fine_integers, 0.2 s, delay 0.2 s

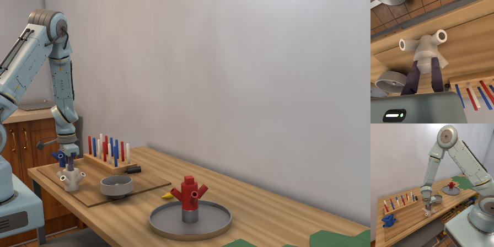R 381 230 97, 0 0 -100, 9 100 0, 23. Base. Camera -105 -1153 521, 58 79 -20, 80 -60 -3
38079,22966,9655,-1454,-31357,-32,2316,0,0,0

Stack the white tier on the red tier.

38929,20766,13185,-1581,-31344,-23,0,1,2,0
